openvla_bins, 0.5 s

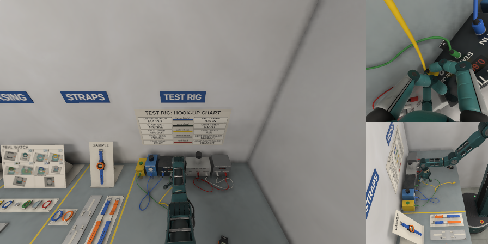R -29 402 849, -2 50 87, -4 -87 50, 23, tips 0 30 106, 12 7 137, -14 8 140. Base. Head 0 33. Camera 1640, 0 -84 -55

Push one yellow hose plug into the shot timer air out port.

128 128 131 122 127 127 14 128 128 128 128 128 128 128 128 128 128 128 128 128 128
